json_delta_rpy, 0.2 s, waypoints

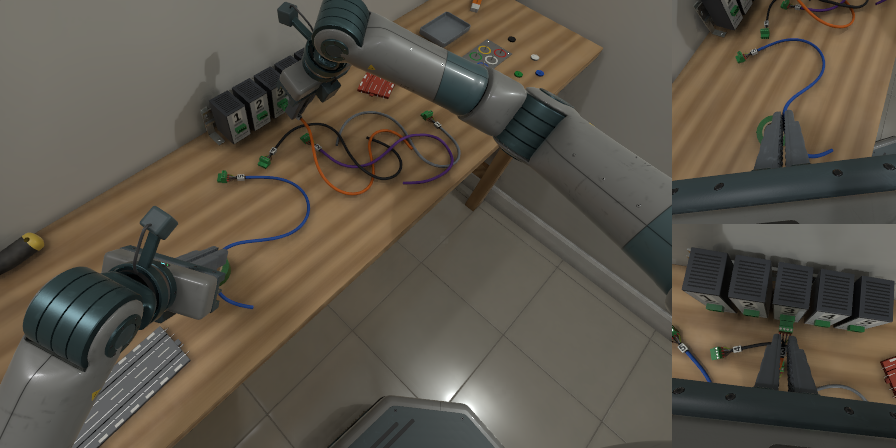R 807 -212 60, 43 4 -90, 9 -100 0, 10. L 611 83 77, 35 -50 -79, -82 -57 0, 5. Base. Camera 319 115 627, 35 -34 -87, -63 -77 5

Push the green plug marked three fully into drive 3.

{"right": {"position": {"x": 12.8, "y": -0.1, "z": 0.0}, "rotation": {"roll": 0.0, "pitch": -0.1, "yaw": 0.0}, "grip": 0.00}, "left": {"position": {"x": 0.5, "y": -0.3, "z": 0.7}, "rotation": {"roll": -0.5, "pitch": -0.2, "yaw": -0.1}, "grip": 0.00}, "base": {"forward": 0.0, "left": -0.8, "turn_left": 0.0}}
